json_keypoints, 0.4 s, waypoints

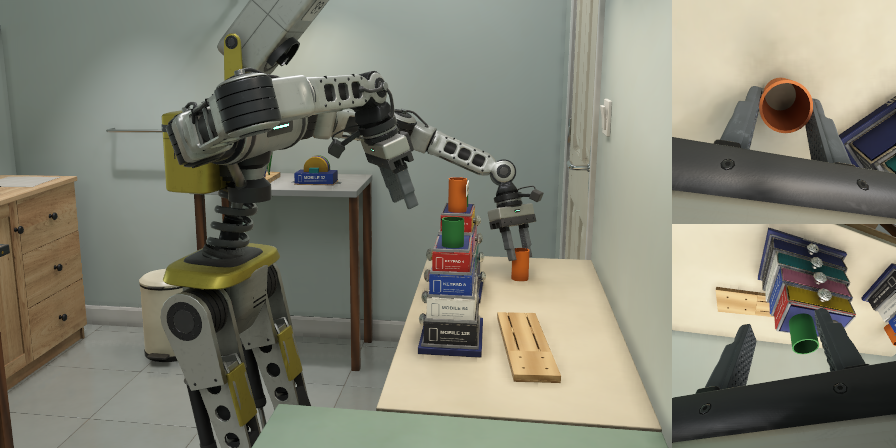R 402 -96 303, 27 23 -94, -65 76 0, 56. L 531 470 63, 26 -22 -94, -63 -77 0, 41. Base. Camera 813 -1464 577, -36 91 -22, 93 37 -2
{"right": {"points": [369.9, -123.4, 415.3, 426.5, -125.2, 302.8, 377.0, -67.0, 302.8]}, "left": {"points": [499.7, 496.7, 175.3, 512.2, 446.8, 62.6, 550.7, 494.0, 62.5]}, "base": [0.0, 0.0, 0.000]}

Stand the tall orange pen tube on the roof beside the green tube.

{"right": {"points": [370.1, -123.3, 415.3, 426.5, -125.2, 302.8, 377.1, -67.0, 302.8]}, "left": {"points": [500.6, 495.5, 191.2, 513.5, 446.3, 78.6, 551.0, 492.2, 78.4]}, "base": [-0.1, 0.0, 0.000]}
